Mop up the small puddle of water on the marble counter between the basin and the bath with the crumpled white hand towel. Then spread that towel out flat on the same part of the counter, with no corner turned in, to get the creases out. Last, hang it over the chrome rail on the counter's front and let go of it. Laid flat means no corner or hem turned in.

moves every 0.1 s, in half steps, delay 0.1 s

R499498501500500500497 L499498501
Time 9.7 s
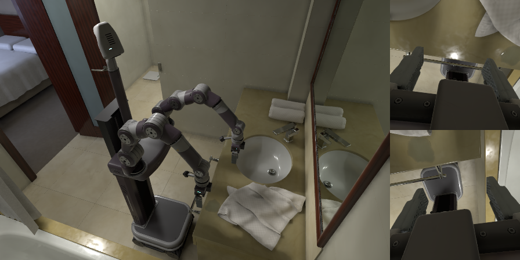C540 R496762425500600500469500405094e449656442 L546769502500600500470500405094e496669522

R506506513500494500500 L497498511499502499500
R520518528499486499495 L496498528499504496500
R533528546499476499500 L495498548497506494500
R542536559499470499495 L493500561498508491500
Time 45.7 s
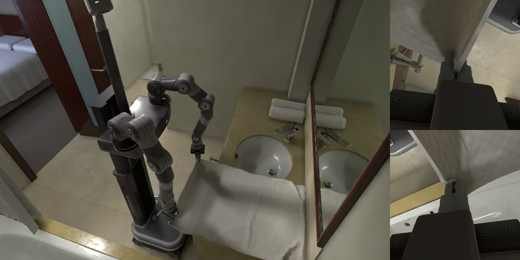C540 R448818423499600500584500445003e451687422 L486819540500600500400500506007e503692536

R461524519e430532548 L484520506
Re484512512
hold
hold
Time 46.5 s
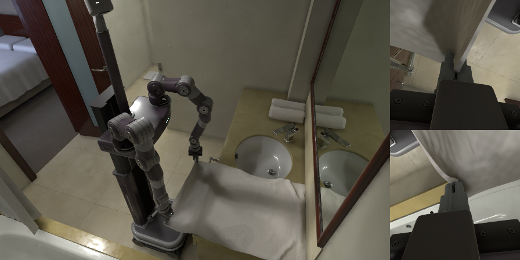C540 R442822426500600500584500445003e434696433 L484823540500600500400500506007e501698537

Re503502497
Re500502500
Re500500503
Re500500503
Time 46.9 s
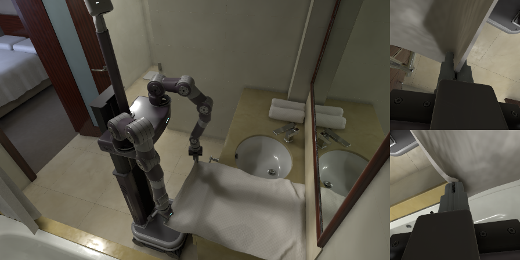C540 R442823426500600500584500445003e435696432 L484823541500600500400500505007e501698538

Re513498491
R499498501
hold
hold
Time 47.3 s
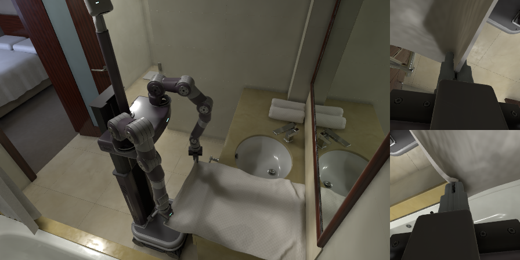C540 R442823426500600499584500445003e437696431 L484823541500600500400500506007e501698538

hold
hold
hold
hold
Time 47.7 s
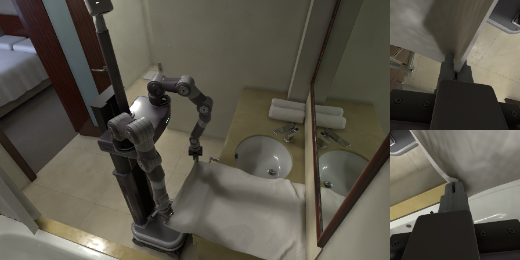C540 R442823426500600500584500445003e437696431 L484823541500600500400500505007e501698538

R491506505 L491506505
R485514508 L484514509
R480520510e497520494 L478520512e494512508
R474522513 L474524513
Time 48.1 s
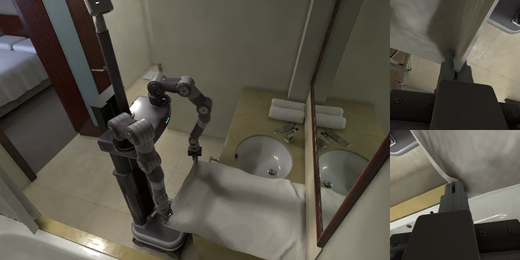C540 R440825427500600500584500445003e436697431 L482825542500600500400500506007e500700539

R472524514 L474526513
R474524513 L474524513
R478522512 L478520512
R484516509 L481516509
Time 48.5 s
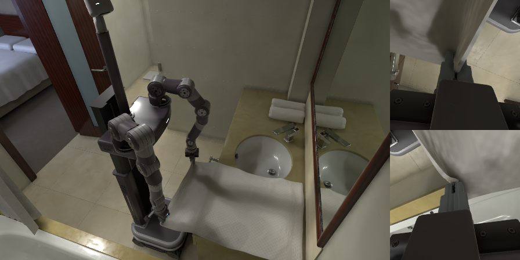C540 R435830430500600500584500445003e434702431 L477831544500600500400500506007e497706542

R490508507 L488510505
hold
Re509502489 L499498501e499500501
hold
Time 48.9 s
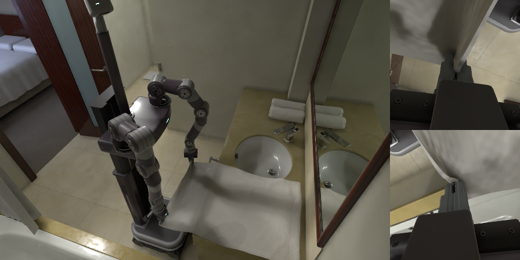C540 R433832431500600500584500445003e433705431 L475832545500600500400500506007e496709543

hold
hold
hold
hold
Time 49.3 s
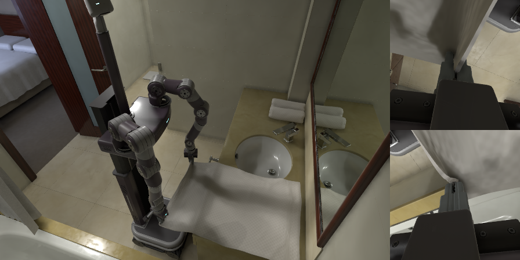C540 R433832431500600500584500445003e434705430 L475832545500600500400500506007e496709543

hold
hold
hold
hold
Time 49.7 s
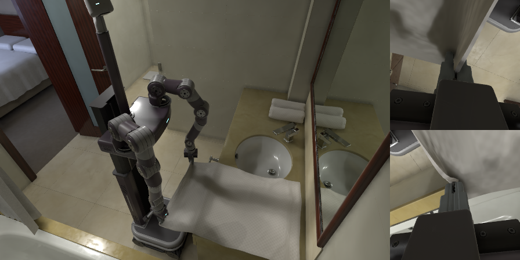C540 R433832431500600500584500445003e435705430 L475832545500600500400500506007e496709543

hold
hold
hold
hold
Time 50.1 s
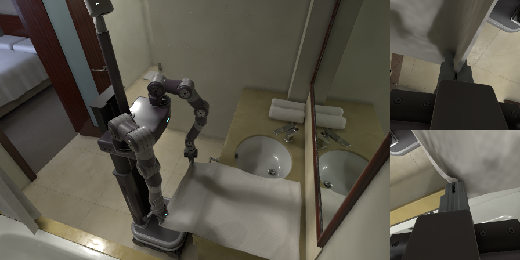C540 R433832431500600500584500445003e435705430 L475832545500600500400500506007e496709543

hold
R497500500500500500510 L499498501500500500510
R497500500500500500508 L499498501500500500503
hold
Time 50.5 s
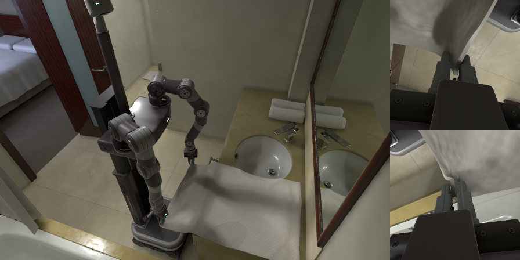C540 R433832431500600500584500445013e434705430 L475832545500600500400500506015e496709543

hold
R499498501500500500516 L499500501500500500517
hold
hold
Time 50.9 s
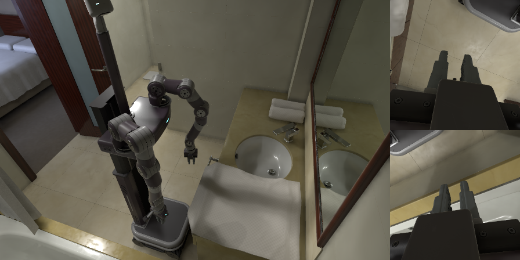C540 R433832431500600500584500445027e434705430 L475832545500600500400500506027e496709543

hold
R500498500500500500515 L499498499500500500515
R500496500 L497496500
R499490501 L497490503
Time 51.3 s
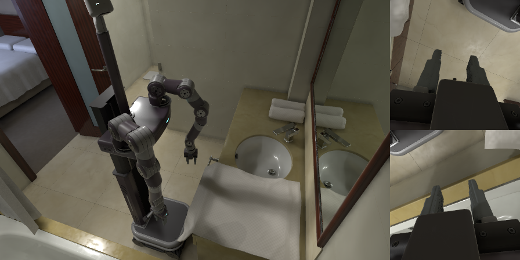C540 R433832431500600500584500445042e435705430 L475832545500600500400500506042e496709543

R499456501 L493456504
R500418500 L488416505500498500500
R510402496500506500500 L497400503500494500500
R523402493500512500500 L513400496500488500500
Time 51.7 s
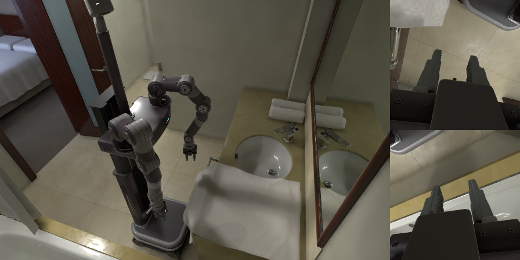C540 R434820430500600500583500445042e436696429 L474820546500600500400500504042e499701543

R540404488500520500500 L530404489500480500500
R552406483500526500500 L545408484499474501500
R556410482501528501500 L552410483499472501500
R556410482503528500500 L555410483500472500500
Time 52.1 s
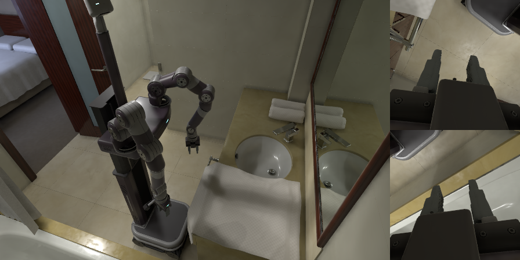C540 R443800428500600499574499433042e441675429 L481800543500600500401500489042e504680541

R559414482501528499500e501452510 L556412479500472500500e511400479
R562420482499528499503 L558420475500470500503
R573430482499530499500 L564432466499470499500
R583444481499532499500 L570444458499468499500
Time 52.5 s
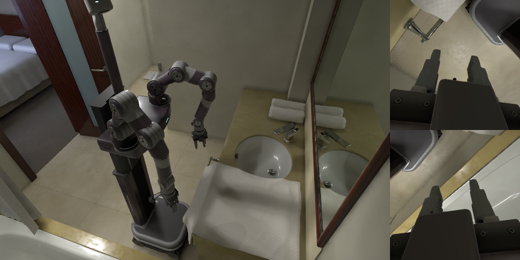C540 R458781423501600499556499417045e447655431 L495781537501600500406501466045e505655535

R590458480499532496500 L575456448497468497500
R593468483499532496504 L579468442496468496504
R590476486500530494500 L575476443496470496500
R586480487499528493500 L571480447496472496500
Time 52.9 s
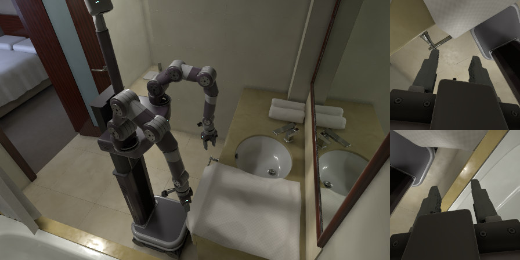C540 R478774420503600498535497406049e453652433 L512774526504600499417503445049e503647528

R567484491499522493500 L553484457496478496500
R533490497 L528492477
R506496500e557476473
L496498501
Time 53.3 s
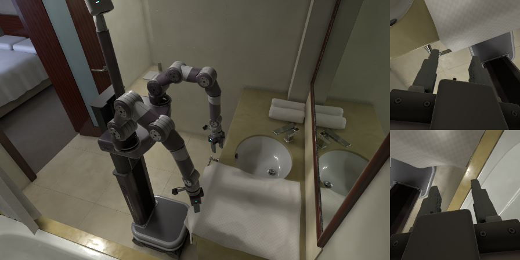C540 R487772418506600497526496403049e456652434 L520772520506600498423503437049e503646525

L497498500500500500500
hold
R500496500500500500503 L499498501500500500503
R523492498499508499500 L516494488499492499500
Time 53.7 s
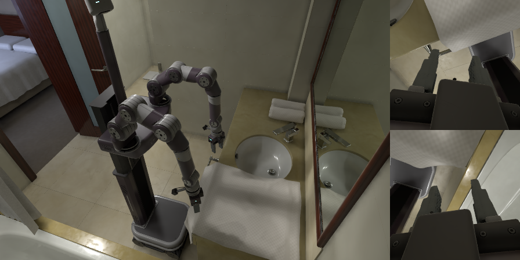C540 R487772418506600497526496404049e462649430 L520772520506600498423503437050e503646525

R553486493500518497500 L544488465497482497500
R576484488500524494500 L563484451496476496500
R590482486500528492500 L575482443494472497500
R599480484500532492505 L581478437493468495505
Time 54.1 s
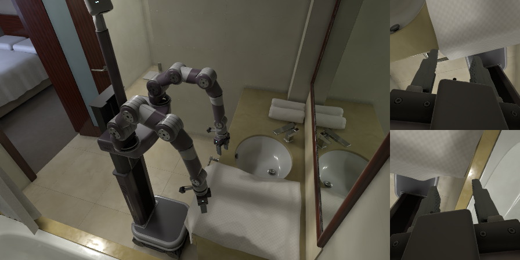C540 R501769416508600496510495401052e466650432 L532769511508600497434503425052e504647521

R601476484500534492500 L583476433493466495500
R598476486500532492500 L581476435493468495500
R598476486502532490500 L581476435490468495500
R596478486503532492504 L581478437490468495504
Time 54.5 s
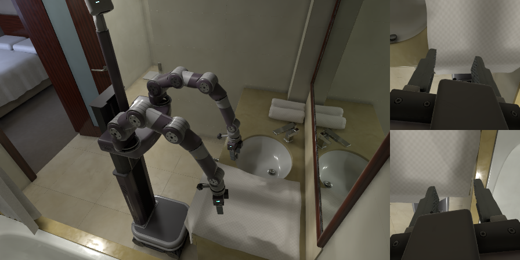C540 R521765413512599495488496401057e471654433 L548765498512599495452501412057e504650517

R583480487503528492500 L569482445492472497500
R566484489502522493500 L553484457494480497500
R536490495 L527490479497490497500
L506494495497496497500
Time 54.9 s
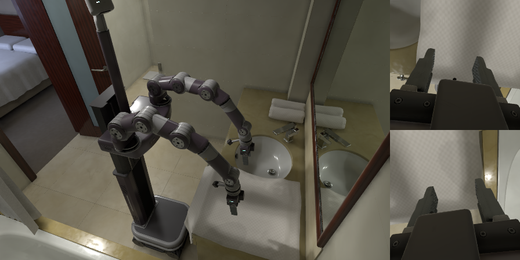C540 R537762410515599494469499405061e476661433 L562762487515599493468498405061e506658514

hold
hold
hold
hold
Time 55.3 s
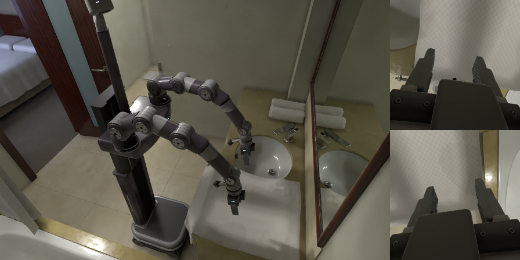C540 R537762411516599494469499405061e476662433 L562762487516598492469497405061e506659514

hold
hold
L497498503
R496498504
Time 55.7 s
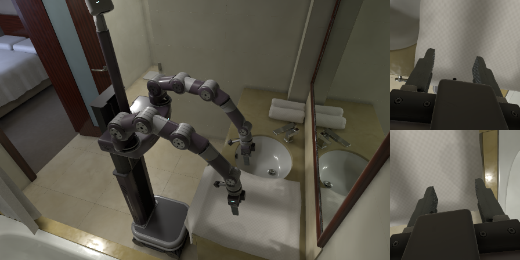C540 R538762410516599494470499405061e476662433 L562762487516598492469497405061e506659514

R494498505
hold
hold
R499498501
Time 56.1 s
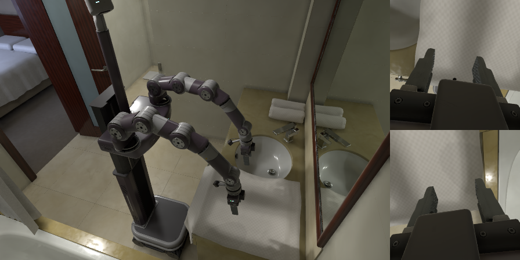C540 R537762411516599494470499405061e476662433 L562762487516598492469497405061e506659514

R499500501 L499502501
R499508501e501516499 L499510501e501518499
R497522503e500528500 L497520503e500530500
R496534501e500540500 L497532503e500540500
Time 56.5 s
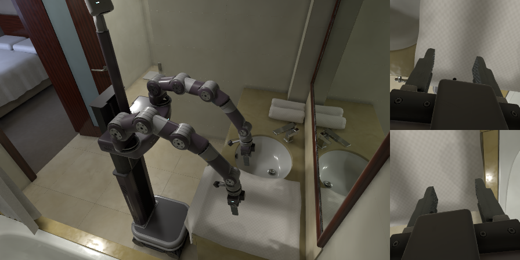C540 R537763411516599494470499405061e476663433 L562764487516598492469497405061e506660514

R497540500e501548499 L499540501e501548499
R499548501e501554499 L497550500e503556497
R497550503e503554500 L497550500e501556499
R499546501e503552500 L499544501e501552499
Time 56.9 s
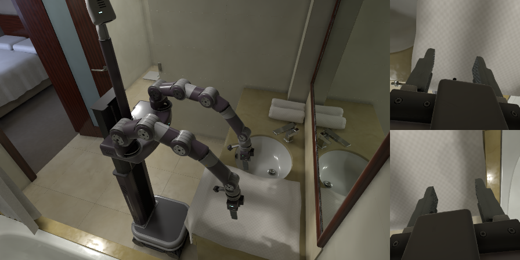C540 R537774411516599494470499405061e476672433 L562774487515599492469497405061e506669514

R499540501e501548499 L499540501e500550500
R499540501e500548500 L497540503e500550500
R499542501e500550500 L499544501e501552501
R499544501e500552500 L497546503e503552500
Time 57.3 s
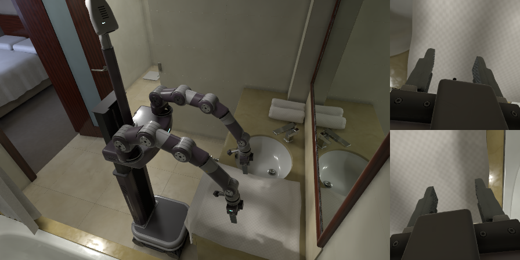C540 R537783411516599494470499405061e476682433 L562783487516598492469497405061e506679514

R499540501e500546500 L499540501e501546499
R497536500e501542499 L499534501e501542499
R497532500e500538500 L497532500e501540499
R497528503e500536500 L496530501e500538500
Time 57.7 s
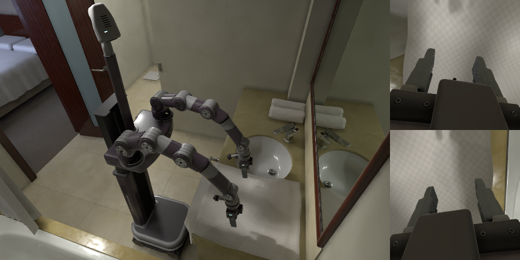C540 R537792411516599494470499405061e476691433 L562792487516598492469497405061e506688514

R497530503e500538500 L497532503e500540500
R497534503e501540499 L499534501e500542500
R499534501e501542499 L499534501e501542499
R499532501e500538500 L499532501e500538500
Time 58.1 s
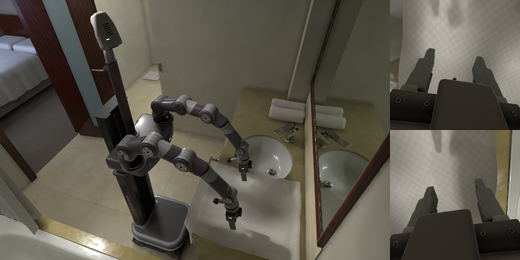C540 R537799411516599494470499405061e476698433 L562800487516598492469497405061e506696514

R499530501e501538499 L497530503e501538499
R499530501e501536499 L497528503e500538500
R497528500e500536500 L496528501e500536500
R497522500e497532500 L497524500e500532500
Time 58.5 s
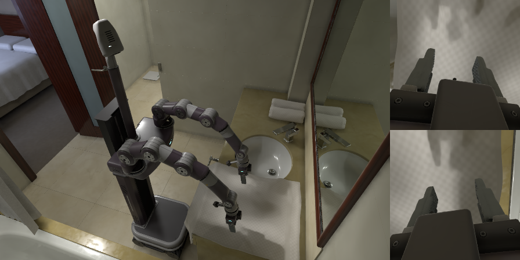C540 R537807411516599494470499405061e476707433 L562807487516598492469497405061e506704514

R499510501e499520501 L500512500e501522499
Re500510500 Le500512500
hold
hold
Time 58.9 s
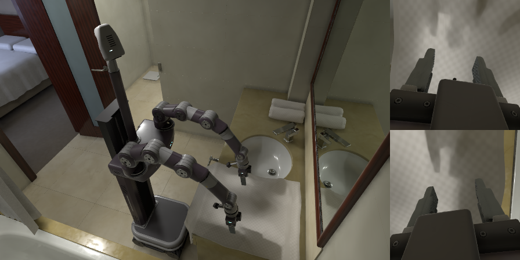C540 R537809411516599494470499405061e476709433 L562809487516598492469497405061e506706514

hold
R503512500 L503512500
R513532496 L510532496
R520550495501502499500 L517548495
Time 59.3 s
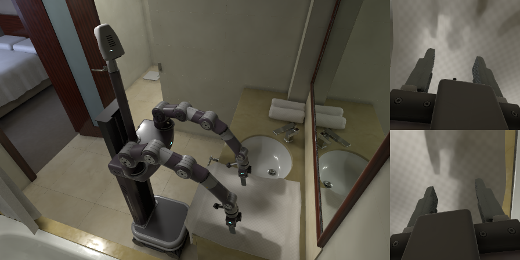C540 R539812411516599494470499405061e477714433 L563812487516598492469497405061e506711514

R522554494 L520554492
R516542497 L514542495500500500500
R507522499499500499500 L504522499
R500508500 L500506500
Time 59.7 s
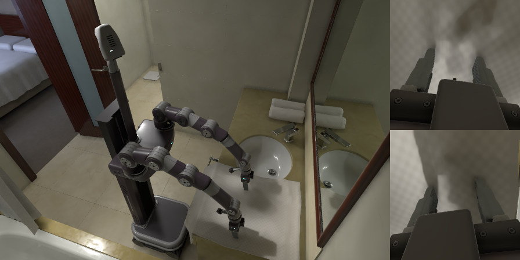C540 R542821410516599495469500405061e478725432 L567821486515599493469498405061e506723514

R499506501 L499504501
R499504501
hold
L499506501
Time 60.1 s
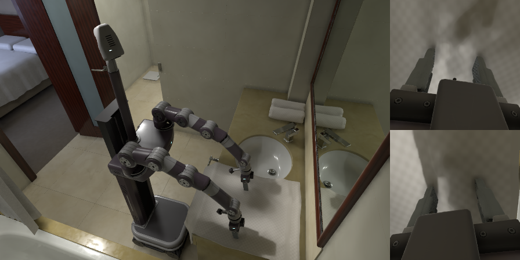C540 R542821410516598494469500405061e478727432 L567821486515599493469498405061e506725514

R499504501
hold
hold
R500504506500500500490 L497504497500502500490
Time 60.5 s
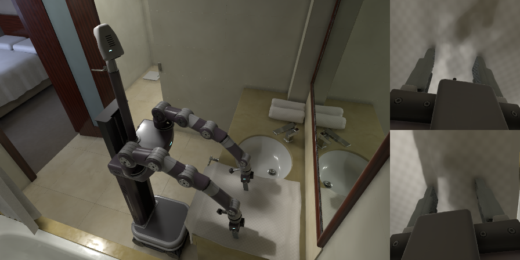C540 R542821410516598494469500405061e478727432 L567821486515599493469498405061e506725514

R502504514500500500490 L494504487499502501490
R505504520500500500490 L491504481497500500490
R505504523500500500490 L488504478497500500490
R503504524500500500490 L488504478499500501490
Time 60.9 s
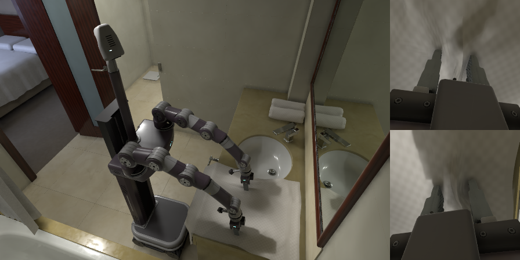C540 R544821412516598494469500405041e478727434 L566821483516598493469498405041e506726513

R503504524501500499490 L488504478499500501490
R502504520501500499490 L492504483499500501490
R499506511500500500490 L493504490499500501490
R498506504500500500490 L494504497497500500490
